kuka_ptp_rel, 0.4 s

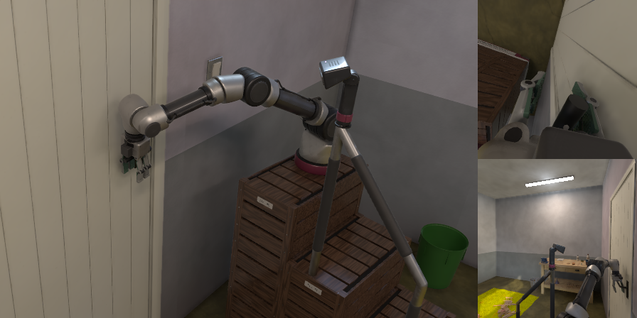R joints -78 57 47 -11 81 -17, 527 612 960, 17 -14 -98, 98 14 15, 53. Camera -728 1610 1882, 56 -68 -47, -74 -67 9

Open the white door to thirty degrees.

PTP_REL {A1 1.70, A2 -13.25, A3 20.53, A4 6.67, A5 -27.40, A6 0.24}
